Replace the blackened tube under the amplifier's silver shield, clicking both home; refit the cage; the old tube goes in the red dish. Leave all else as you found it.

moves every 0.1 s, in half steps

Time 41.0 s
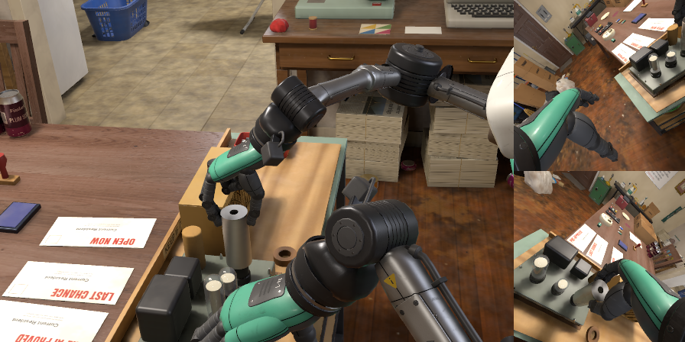C531 R483642453500600500403500522035t515522624i524572625m505572625r490543556l478542551e563610511 L496625362499600500597501476096t515512623i521394624m504394625r487393622l472396602e562622296

hold
R500510500
R501520502
R501522502501500502500
R501520502
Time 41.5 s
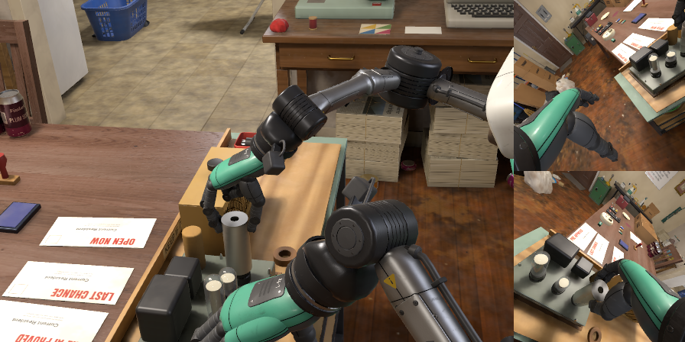C531 R483646453499600501402499522035t515522624i524572625m505572625r490543556l478542551e563612511 L496625362499600500597501476096t515512623i521394624m504394625r487393622l472396602e562622296

R500518500
R500520500
R500524500
R500530500
R500534500
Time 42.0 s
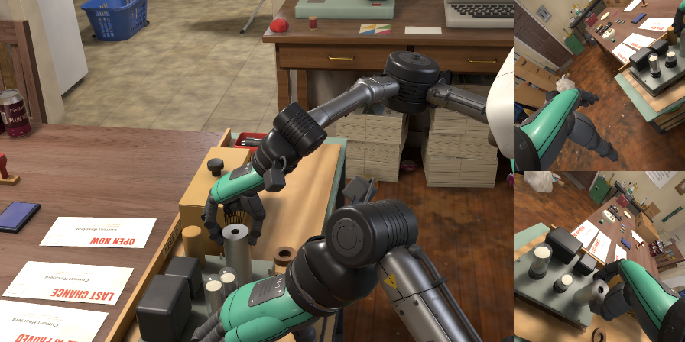C531 R483652453499600501403499522035t515522624i524572625m505572625r490543556l478542551e563614512 L496625362499600500597501476096t515512623i521394624m504394625r487393622l472396602e562622296

R502534499
R503534501499500498500
R500532500
hold
hold
